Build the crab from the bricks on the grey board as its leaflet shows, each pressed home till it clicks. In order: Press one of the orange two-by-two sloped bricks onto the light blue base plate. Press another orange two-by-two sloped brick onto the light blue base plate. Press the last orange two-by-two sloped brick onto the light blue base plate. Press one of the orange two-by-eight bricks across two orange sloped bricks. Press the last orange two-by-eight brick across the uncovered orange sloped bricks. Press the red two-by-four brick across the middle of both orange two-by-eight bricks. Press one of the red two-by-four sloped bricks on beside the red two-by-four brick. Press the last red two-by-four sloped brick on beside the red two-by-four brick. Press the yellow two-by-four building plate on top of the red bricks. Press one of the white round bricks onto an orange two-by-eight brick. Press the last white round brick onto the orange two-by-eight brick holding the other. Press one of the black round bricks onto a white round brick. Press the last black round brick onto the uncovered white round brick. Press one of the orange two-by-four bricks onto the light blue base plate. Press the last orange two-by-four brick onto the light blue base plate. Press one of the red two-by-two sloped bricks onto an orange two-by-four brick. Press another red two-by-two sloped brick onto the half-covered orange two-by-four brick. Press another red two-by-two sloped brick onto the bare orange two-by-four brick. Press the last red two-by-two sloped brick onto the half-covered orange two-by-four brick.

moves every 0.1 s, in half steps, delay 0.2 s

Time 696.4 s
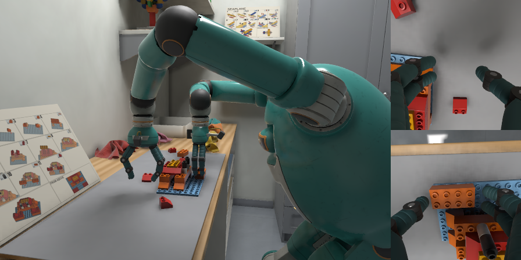C509 R505571481502600501484501401073t500454645i512544646m488544646e510507555 L463569448500600500400500507053t500536646i512466647m488466646e493476388

R494500458
R496506476500500502500
R498510492
R500514498
R500520500
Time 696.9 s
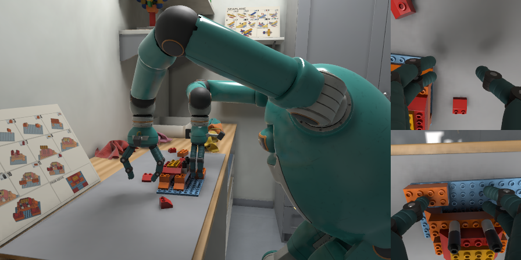C509 R503571473499600501484501401073t500455645i512544646m488544646e507507547 L463569448500600500400500507053t500536646i512466647m488466646e493476389

R500530500e500510500
R500534502
R500536502
Rt500503502
R502530504
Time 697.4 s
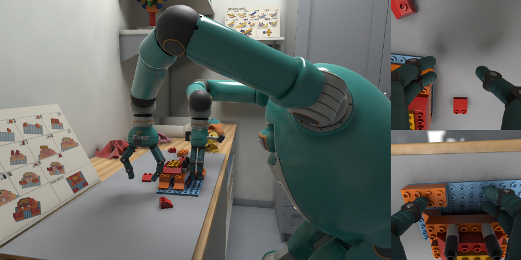C509 R503573472499600504484504401075t500453644i512544646m488544646e506507544 L464569447500600500400500507053t500536646i512466647m488466646e493476389

R502508504t500504503
R502486506
R502484504
R500488500t500501500
Rt500499499
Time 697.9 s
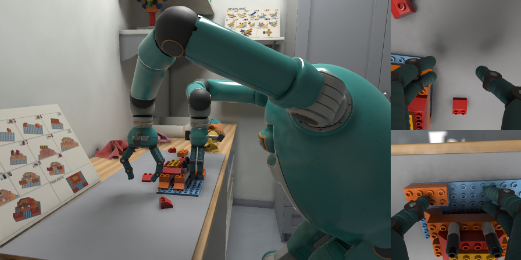C509 R504571473500600502484502401071t500456647i512544646m488544646e506506546 L463569448500600500400500507053t500536646i512466647m488466646e493476389

R500500500
R500498500t500495499i500504500m500504500
R500488500t500495499i500505500m500505500
R500472502t500495500
R500450504i500502500
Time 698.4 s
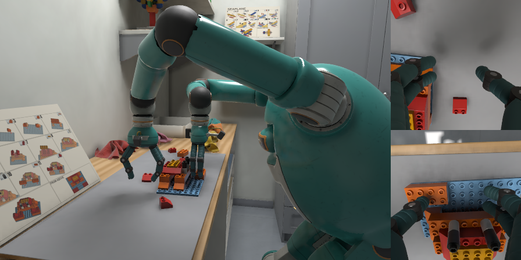C509 R504570473500600501484500401077t500453645i512547646m488547646e507506547 L463569448500600500400500507053t500536646i512466647m488466646e493476388

R498434512t500499500
R490438546500502500500
R484454584500504500500
R478476618500506500500e562482602
R474492636500508500500e580488612
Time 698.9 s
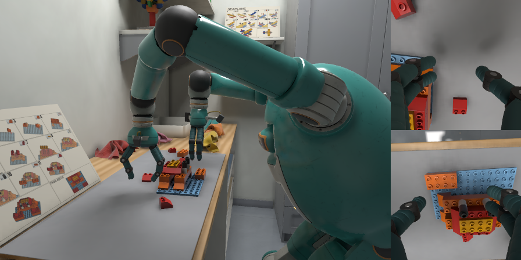C509 R502555483499600500483500401081t500450645i512548646m488549646e512498556 L463569447500600500400500507053t500536646i512466647m488466646e493476388

R472500642500508498500e590494606 L500500500
R472500642500508500500
R472502642502508500500
R472504644502508500500
R472518642500506500500
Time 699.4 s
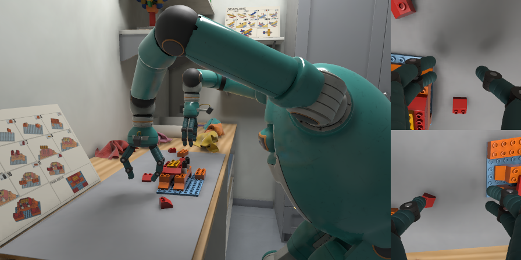C509 R494554524500600500475500403081t500450645i512548646m488549646e536496583 L463569448500600500400500507053t500536646i512466647m488466646e493476389

R470538642500506500500
R470562640500508500500e558506528
R472576632502508500500
R480562598
R490538558502502502500
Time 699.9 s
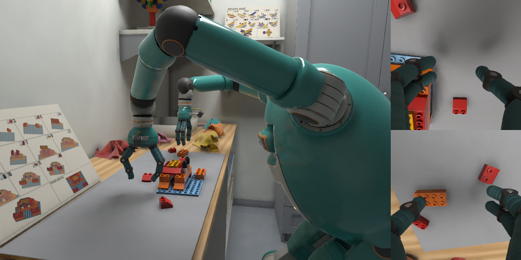C509 R488566558501600499469500405081t500450645i512548646m488549646e553498593 L463569448500600500400500507053t500536646i512466647m488466646e493476388

R496516524500502502500
hold
hold
hold
hold
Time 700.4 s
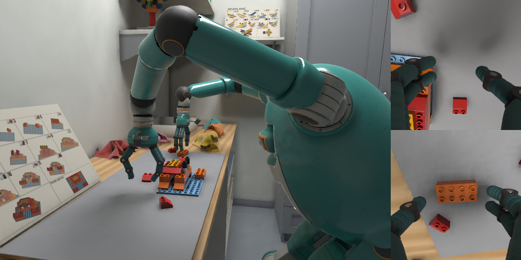C509 R487571566500600500468500405081t500450645i512548646m488549646e555499593 L463569448500600500400500507053t500536646i512466647m488466646e493476388

hold
R500516498t500505500i500495500m500494500
R500532498
R500532500i500495500
R500522500t500503500i500495500m500495500
Ri500495500m500495500
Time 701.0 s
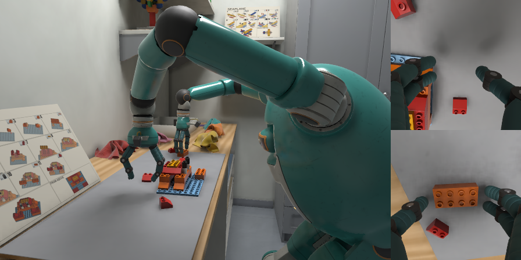C509 R487577566500600500468500405072t500455645i512544646m488543646e554501593 L463569448500600500400500507053t500536646i512466647m488466646e493476389

R500504500t500503500i500495500m500495500
Rt500505500i500495500m500495500
Rt500505500i500495500m500495500
Rt500505500i500495500m500495500
R500496498t500501500i500499500m500499500
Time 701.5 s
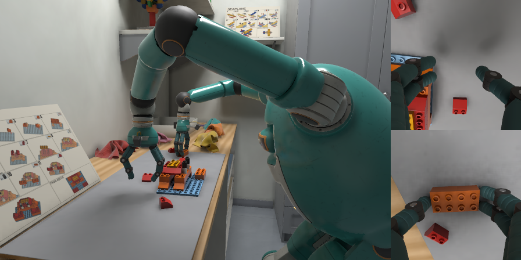C509 R487578566500600500468500405062t500459645i512538647m488537646e554502593 L463569448500600500400500507053t500536646i512466647m488466646e493476389

R502486482500498500500t500506500i500496500m500497500
R506470460t500511499i500493499m500493499
R512446418500496500500t500515498i500490499m500490499
R516426380500494500500e462482480
R518418360500494500500t500514497i500488498m500488498e444478470
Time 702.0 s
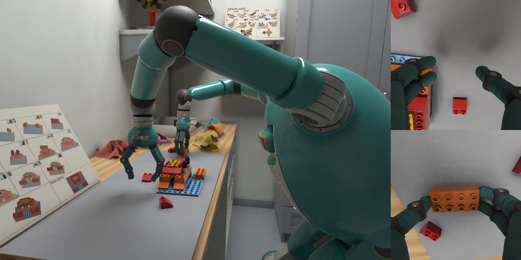C509 R488571557500600500469500405059t500461646i512537647m488537646e553500593 L463569448500600500400500507053t500536646i512466647m488466646e493476389

R520420356500494498500
R522436356500494498500
R520458356500492500500t500514498
R518480356500492500500e406494424
R518494356498494500500
